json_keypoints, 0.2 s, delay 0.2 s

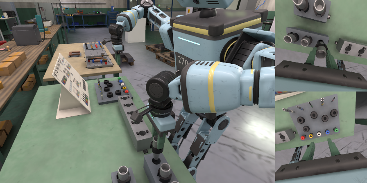R 376 -401 1060, -1 -1 -100, -1 -100 1, 43. L 400 304 1008, 0 0 -100, -1 -100 0, 31. Base. Camera 592 655 1413, -28 -83 -48, -95 32 1
{"right": {"points": [376.9, -400.6, 1180.0, 376.3, -369.6, 1059.8, 375.8, -432.9, 1060.2]}, "left": {"points": [400.5, 303.9, 1127.5, 399.9, 278.4, 1007.5, 400.3, 329.7, 1007.6]}, "base": [0.0, 0.0, 0.000]}

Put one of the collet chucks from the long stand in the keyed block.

{"right": {"points": [377.0, -400.9, 1179.2, 376.4, -369.9, 1059.1, 375.9, -433.2, 1059.4]}, "left": {"points": [399.1, 223.8, 1156.0, 398.9, 214.5, 1036.0, 399.2, 234.5, 1036.1]}, "base": [-0.1, 0.1, 0.000]}
